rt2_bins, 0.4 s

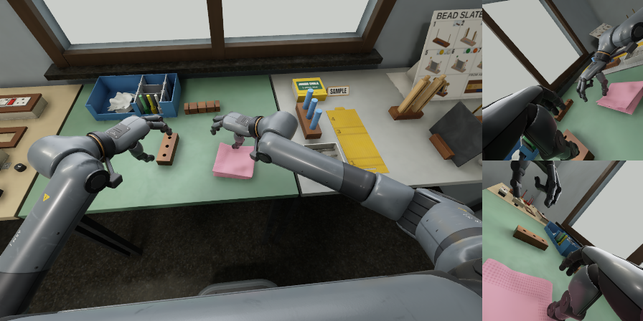R 591 1 813, 26 31 -91, 58 71 41, 63, tips 16 7 124, 27 86 125, 6 87 125, -13 40 66. L 507 181 907, 33 -23 -91, -75 52 -40, 64, tips 17 -6 123, 27 -87 125, 6 -87 125, -13 -40 67. Base. Camera 121 -7 1364, 56 -5 -82, -9 -100 0

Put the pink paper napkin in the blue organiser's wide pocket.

0 111 162 128 128 128 126 84 128 128 128 128 128 128 128 128 128 128 128 128 128 128 128 128 128 128 84 128 128 128 128 128 128 128 128 128 128 128 128 128 128 128
